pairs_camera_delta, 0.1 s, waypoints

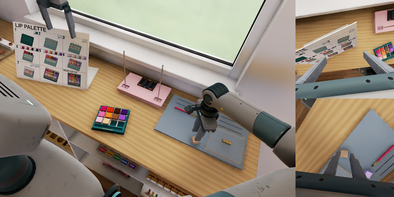R 217 157 863, -6 66 75, -7 -76 65, 35. L -397 -311 893, -6 65 75, 89 38 -26, 128. Base. Camera 813, 6 -65 -76

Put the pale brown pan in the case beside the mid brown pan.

R: position x=+5 y=+8 z=+7 rotation rx=-0.1 ry=+0.1 rz=-0.3 grip=+1 | L: position x=-1 y=+0 z=+1 | base forward=+0 left=+0 turn_left=+0.0
